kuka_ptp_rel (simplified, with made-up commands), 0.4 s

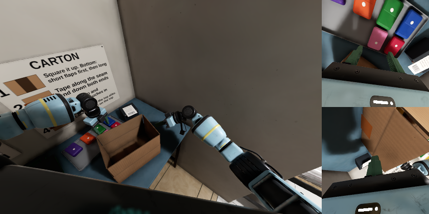R joints 55 7 -51 66 86 -63 -30, 500 95 144, -4 83 -55, -87 24 43, 0. L joints 76 65 -84 93 79 -76 -73, 447 425 122, 4 1 -100, 98 -20 3, 71. Torso joints 518. Base. Head 9 41. Camera 94 13 650, 74 11 -66, 15 -99 0

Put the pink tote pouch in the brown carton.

R: PTP_REL {A1 0.00, A2 -0.04, A3 0.00, A4 -0.09, A5 0.01, A6 0.00, A7 -0.04}
R: GRIP(0.1)
L: PTP_REL {A1 -1.85, A2 -1.84, A3 -0.52, A4 -5.19, A5 1.00, A6 1.74, A7 -9.84}
